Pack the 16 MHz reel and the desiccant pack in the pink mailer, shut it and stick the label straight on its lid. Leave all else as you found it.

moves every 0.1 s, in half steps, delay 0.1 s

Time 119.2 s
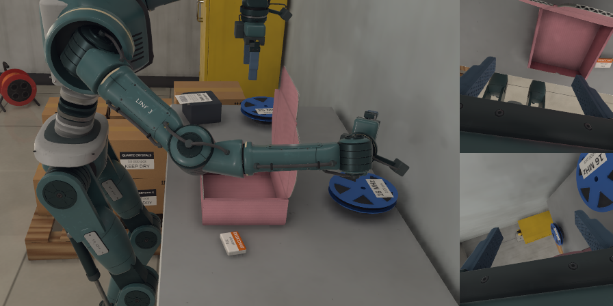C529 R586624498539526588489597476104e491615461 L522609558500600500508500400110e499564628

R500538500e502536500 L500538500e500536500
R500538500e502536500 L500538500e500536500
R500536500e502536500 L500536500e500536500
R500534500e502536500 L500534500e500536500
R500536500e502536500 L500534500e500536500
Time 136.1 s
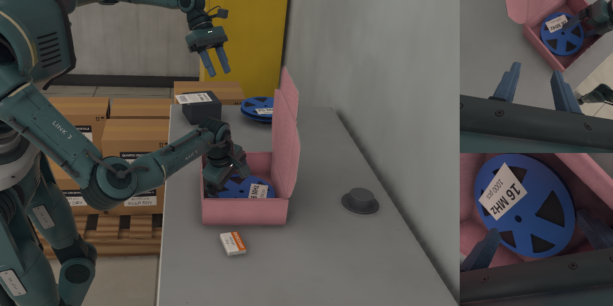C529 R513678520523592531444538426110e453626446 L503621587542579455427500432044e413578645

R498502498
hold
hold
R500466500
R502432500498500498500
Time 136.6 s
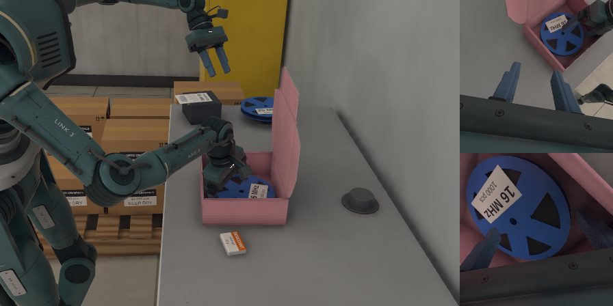C529 R512678520520594528443534425110e454626447 L503621587542579455426500432044e413578645

R502408498498496498500
R501402492500490498460
R503418480498472494460e522464469
R504442466495452490460 Le502492500
R503464458495440488465
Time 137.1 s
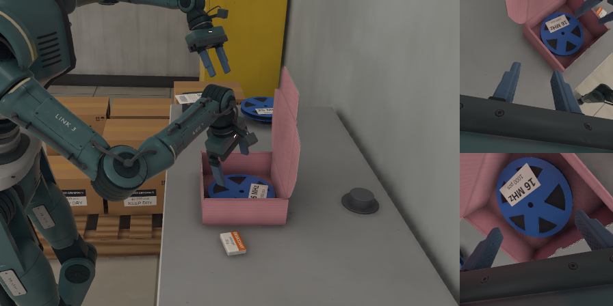C529 R513656517520594528453535419099e459619442 L503621587542579455426500432044e413578645

R503478456495436488500
R503488456495436488500
R503494454495436486500
R503500454493434486500
R503504456493434488500
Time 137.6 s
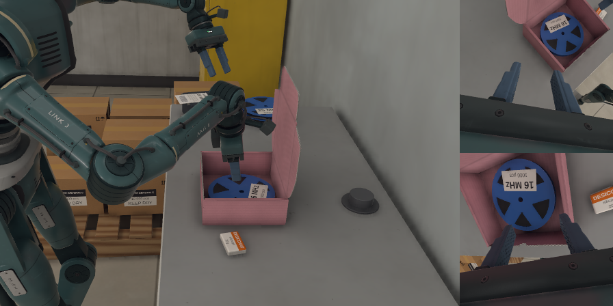C529 R514650505514593534510533406064e459612430 L503621587542579455426500432044e413577645

R503510458495434488500
R501514458495434486500
R501518458495434486500
R501522458493434486500
R501526460493434486500
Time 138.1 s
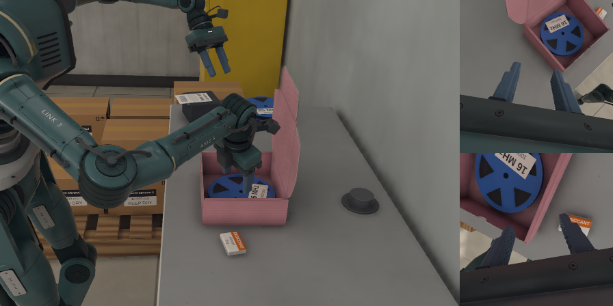C529 R514653494504593536567524430064e458609424 L503621587542579455426500432044e413577645

R501528460495434488500
R501532460495434488500
R501532460493434486500
R501532460493434486500
R501532460495434486500
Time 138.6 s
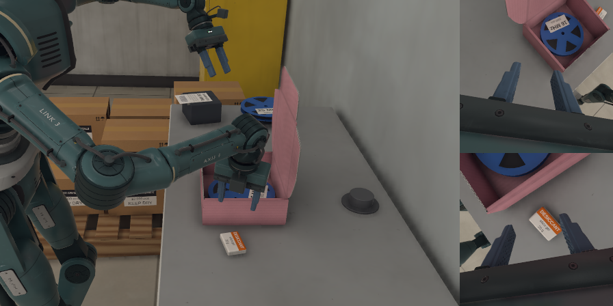C529 R515661483496595531598510481064e457608421 L503621587542579455426500432044e413577645

R502530464495440488500
R502524470495452490500
R503514484498472494500
R502504494
hold
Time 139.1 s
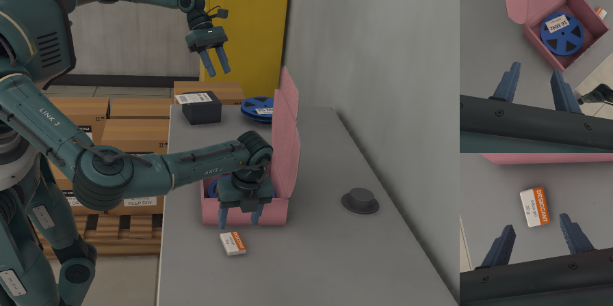C529 R515668474493597524596500528064e457608421 L503621587542579455426500432044e413577645

R500498500500500500500
hold
R500504502
R498522506
R495542508
R495552510
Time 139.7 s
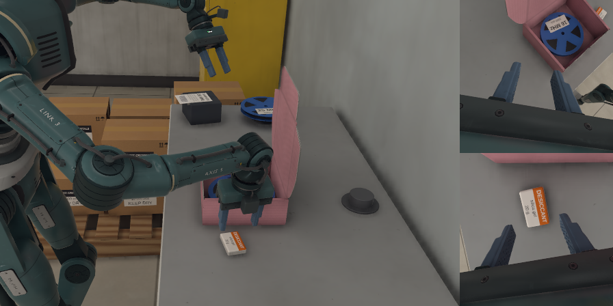C529 R515670475493597524596500529064e457609421 L503621587542579455426500432044e413577645

R495554512500502500500
R495552512e499514514
R495546510
R498524504
R498508502
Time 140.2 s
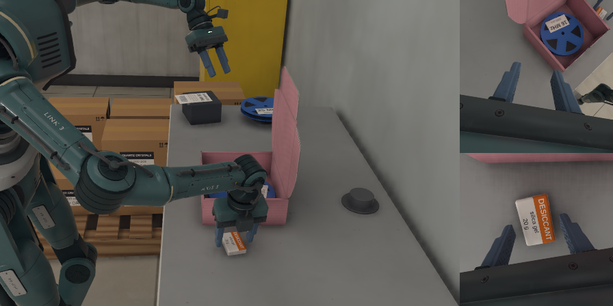C529 R514683478493597525596500528064e456613426 L503621587542579455426500432044e413577645

hold
R500500502502500500477
hold
hold
hold
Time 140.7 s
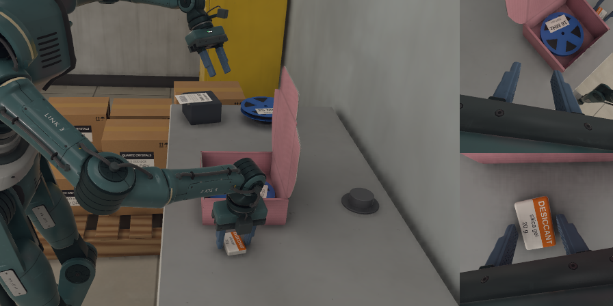C529 R514684478493596525596500528052e456614426 L503621587542579455426500432044e413577645

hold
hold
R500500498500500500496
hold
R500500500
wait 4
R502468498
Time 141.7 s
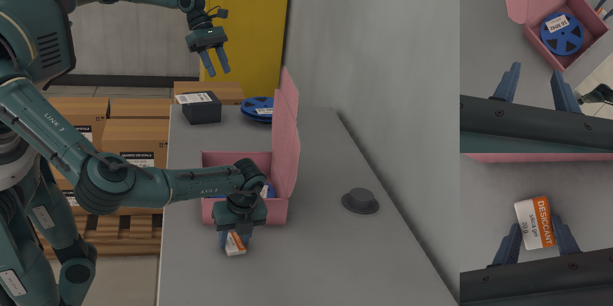C529 R514684478493596525596500528044e456614426 L503621587542579455426500432044e413577645

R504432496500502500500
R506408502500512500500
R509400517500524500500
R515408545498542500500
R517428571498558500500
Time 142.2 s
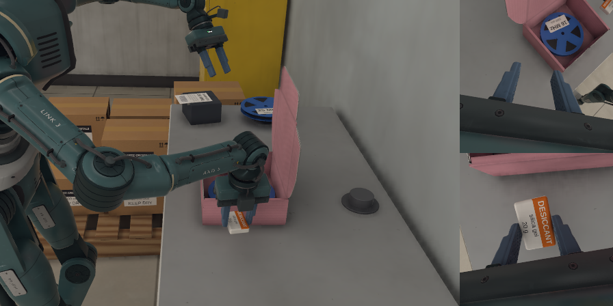C529 R515666479496597526598499519045e457608421 L503621586542579455426500432044e413577645

R516452591500566498500
R512470599500568498500e526498556
R509484606500568498500
R507490610502568498500
R505496610502568498500
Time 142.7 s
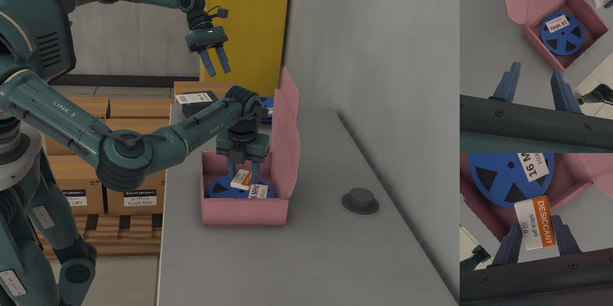C529 R518654503510597523592500461044e464607435 L503621586542579455427500432044e413577645

R505504604500566498500
R503530584500554498500
R504558562502540498500
R502580532502522500500
R501586510500508500500
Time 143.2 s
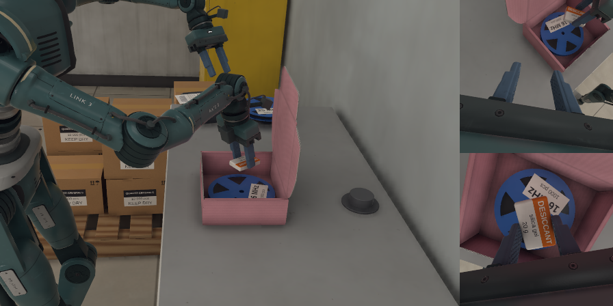C529 R520660528520597514559500419044e466610459 L503621587542579455427500432044e413577645

R500582498
R500568498500500500518e489516511
R500540498
hold
hold
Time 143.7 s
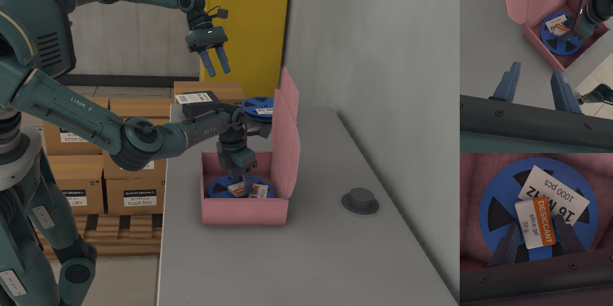C529 R520679529521597513556500417055e462615464 L503621587542579455426500432044e413577645

hold
hold
R500470500 L528502492494508496494
R500438498 L557502486490516493500
R501414492502498500500 L579504481485522491500
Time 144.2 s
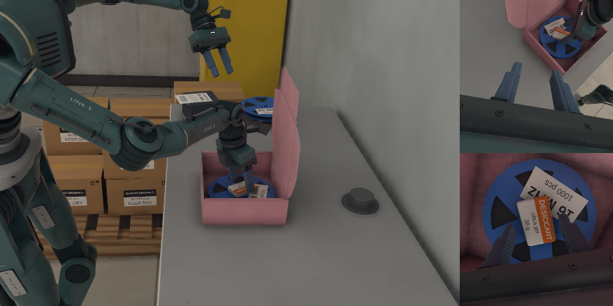C529 R519674530521597514556500417062e463615463 L507621586541577451424499435038e414578644

R501404480502496498476 L591504480481524489500
R501406456504488498500 L595502480481526487500
R502416430508482495500 L593502480483524487500
R502428410510478495500e495480392 L581502481485520489500
R502434402512476495500e487476389 L561502486487516491500
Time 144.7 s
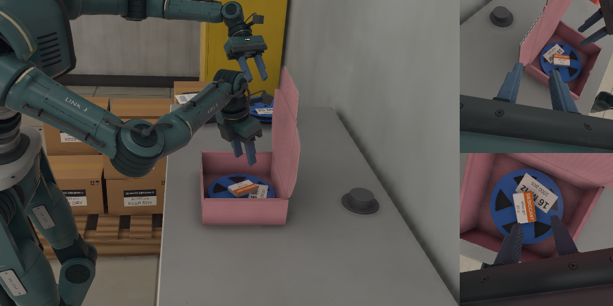C529 R520650518523595520564501423038e466609448 L531622580535563431411499454038e436586631

R502436400512474493500e477478395 L534500494494508494500
R500436400512474493500
R500436402512474493500 L500498502500500498500
R506436403512472493500
R526436412512468493500
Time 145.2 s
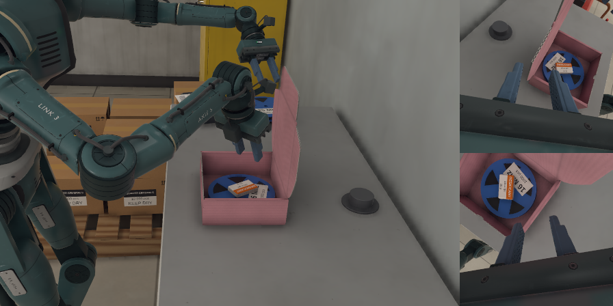C529 R520632490523590536581503441038e459603421 L537622579532559426408500460038e444588622

R552440431513466491500
R579460475513466491500
R595480518513470491500
R587494537510476493500
R564498532506484494500
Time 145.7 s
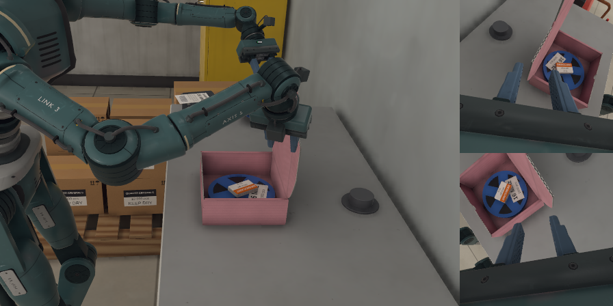C529 R538621482517583554595502468038e462596421 L537623579533559426408500460038e444588623

R533500518
hold
R502502502
hold
R502504504 L502504498
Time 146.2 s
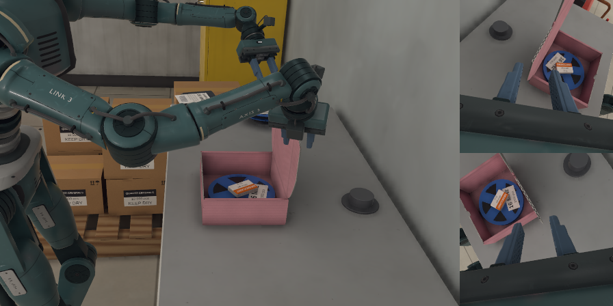C529 R545620485516582556596500473038e467593430 L537623579533559426408500460038e444588623

R503518512 L507514486
R505536522 L514528471
R508546526 L518534463
R508546528498500500500 L518534463500498500500
R506544528 L516534465
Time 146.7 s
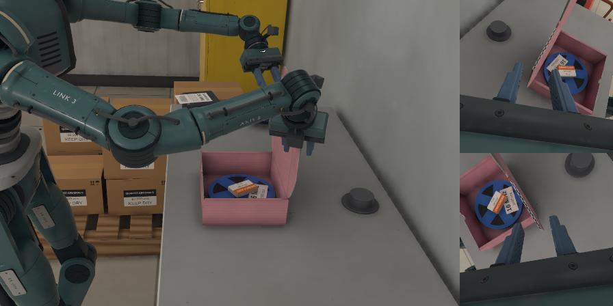C529 R546628490516582555596500472038e468595434 L540628573533559426408500460038e447591619

R504538524500502500497 L512530467500496500497e511508483
R495524516500514500496 L499518478502484500496
R485508511500528498497 L485504489502472500497
R479500509500536496500e477520455 L478500497500466498500
R483500509502538498497 L480500495500462498497
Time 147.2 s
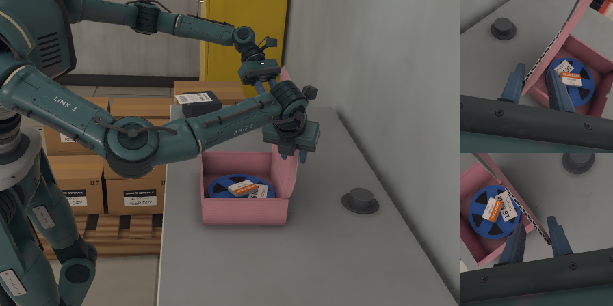C529 R545635495524582552591499459032e466601434 L540634567543559432416501446032e445593620

R489500511502538498500 L484502493500460500500
R491500513502538498497 L485500491498462500497
R491498511502536498500 L485500489498466498500
R493498512502530498497 L487500487498470500497
R495498514502528498500 L489500485498472500500e498496502
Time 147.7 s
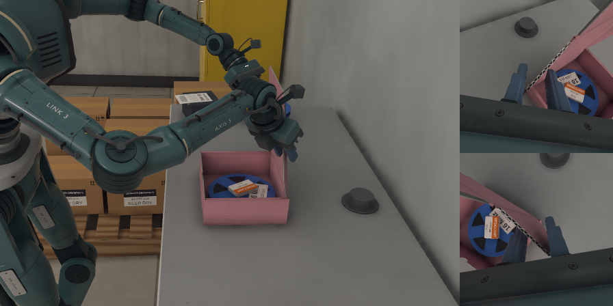C529 R541635497541581541572499431025e462604428 L536634566565558451439502421025e438585630

R495498516500532498497 L489500483498468500500
R495498516500536500500 L491500483498464498497
R497498516502540498500 L493500482500460498500
R499500516502544498500 L495500482500456498500
R499500516502546498500 L497498482498454498500
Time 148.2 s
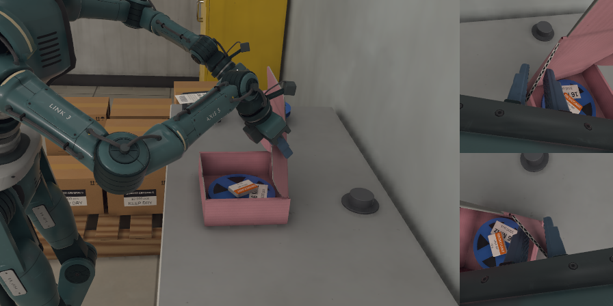C529 R540635500554580526546499411022e462607430 L532634562577557474467501406022e437591629

R499500516502546498497 L499498482498452498497
R499502514502544498496 L499500482498454498496
R499502512502540498500 L497502484498456498500e535526450
R497502508500534498497 L497502490500464498497e531516454
R498500506500526498500 L500502494500474498500
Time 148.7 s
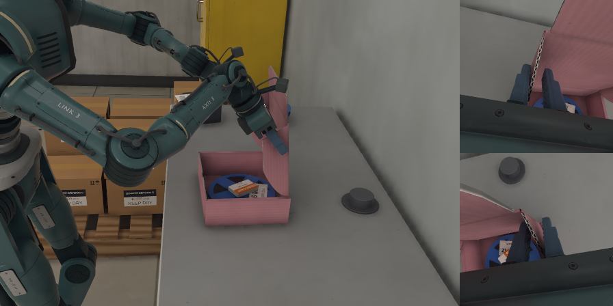C529 R540635503561579505508500400016e464609440 L531634558583555505506500400016e444600618

R498500504500514498497 L500502494500484500497
hold
R492504499500502494497 L492506497502498494497
R480506499501500482500 L478510497501500482500
R468512498502500472497 L466518496500500474497
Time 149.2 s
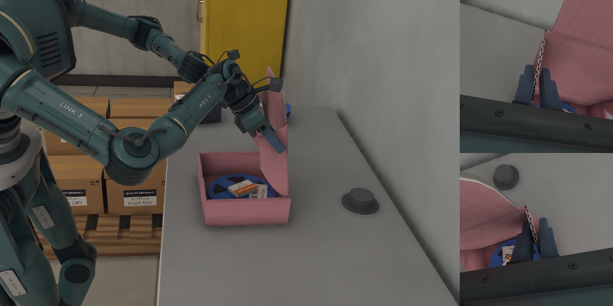C529 R538635503565576499498501400010e464610443 L530634557585550514516500401011e446603614

R462516498502500466500e467534460 L462524496502500468500
R458520499502500462497 L458528495502500462497
R458524501503498460500 L458534497503498460500e468546498
R460530501501498460500 L461538492502500462500e473544490
R462532500500500464500 L466538494502500464500e475542486
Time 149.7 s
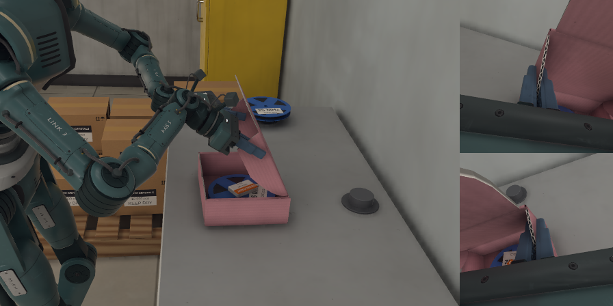C529 R528639502588548502499506400003e454620433 L519640556597517515516497401003e438613616

R468532502498500468500 L470538496500500468500e479538481
R474530504496500472508 L476536496500500474508e485534479
R482522505497500482500 L484528495501500484500e491524485
L492516497500500496500
hold
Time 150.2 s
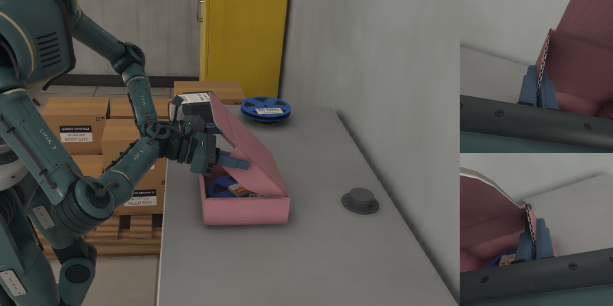C529 R521645501597523502500507400003e445628429 L513647556598491515514495401003e433623611

hold
R500504506
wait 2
R500502506496498502523
R502502504
R496502500498500502500 L498508500
R472492496
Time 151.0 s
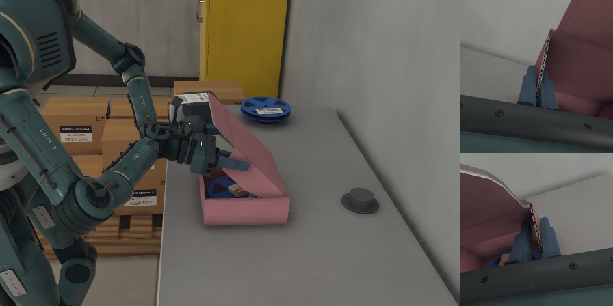C529 R520646502597524502501506400018e445628429 L513647555599491514514495401003e433623611

R444482496496500504517
R435474492487492521500e498486474
R443466488477484542500e518464469
R457462485469480554500e537450476
R465462484466476560500e547442489
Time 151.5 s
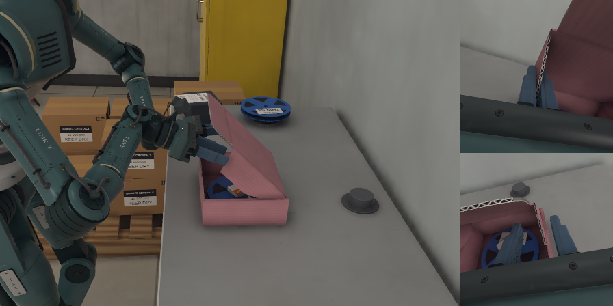C529 R506639500590544506509496401040e444625424 L512648555599491514513495401003e432623611

R467460484464474562500e554440503
R467458482462472565500e555440515
R467454482464472564500e558432522
R469450486464470562530e563404520
R478446495466466560500e564380522
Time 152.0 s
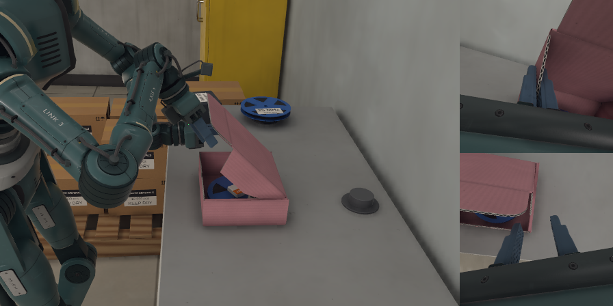C529 R497627495550587503543479412041e458609424 L512648555599491514514495401003e432623611

R495442508470460556500e556370532
R522442537479450547500e547376551
R548444561488442537509e536394566
R561456576496438524500e527412580 Le498500500
R563474584499436516500e518446589
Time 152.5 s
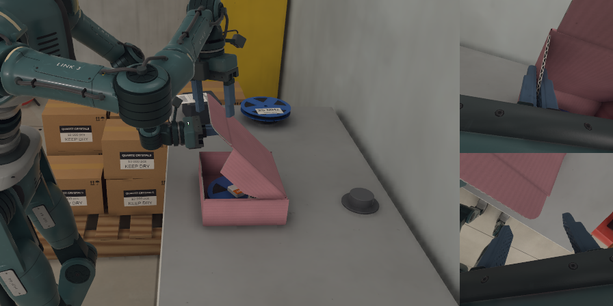C529 R501613505510599496584490447072e472578436 L512648555599491514514495401003e432623611

R555504581498436506500e512480587
R545532575500438498500
R536548568499442492500
R526554560497448492500
R498548538500466494500
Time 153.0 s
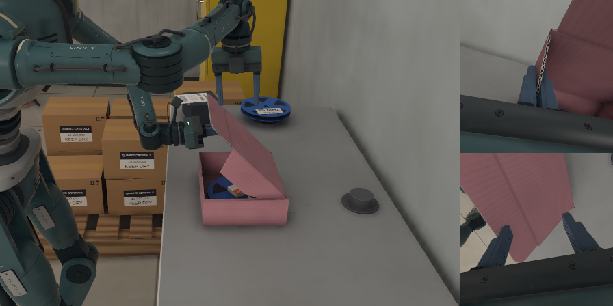C529 R513618525509600500600491501072e475572458 L512648555599491514514495401003e432623612

R473540514502484496500
R466536498
R470540498
R480546499
R488552499
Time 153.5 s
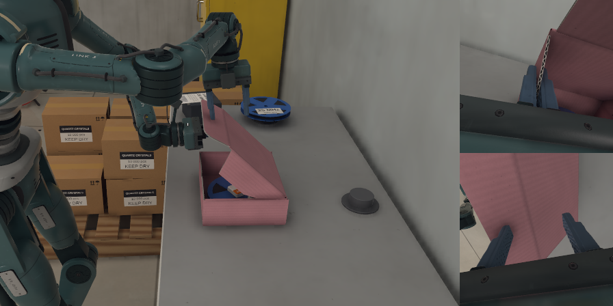C529 R507628528511599502599489512072e475578458 L512649556599492514514495401003e432624611

R500552498
R510548497
R518540499
R522540499498500498497
R520536499498500502500 L502496500
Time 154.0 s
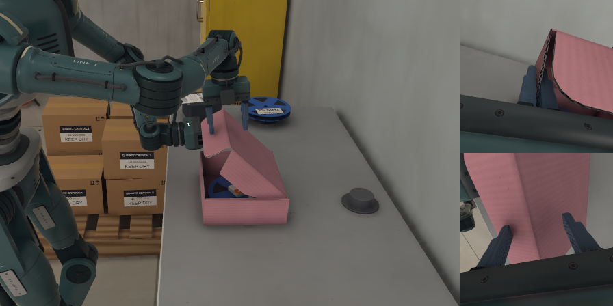C529 R509638528510599502599490512072e474584458 L512649556599492514514495401003e432624612

R514530499498500506497
R512526499500500498500
R514524499501500488497
hold
R510520497501502492497
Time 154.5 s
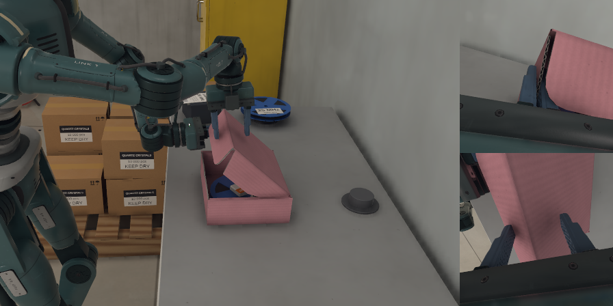C529 R510641529509600501599491513065e474585461 L513649556598491516515496401003e432624611

hold
R510520497500502494497
hold
R510518497502502494497
hold
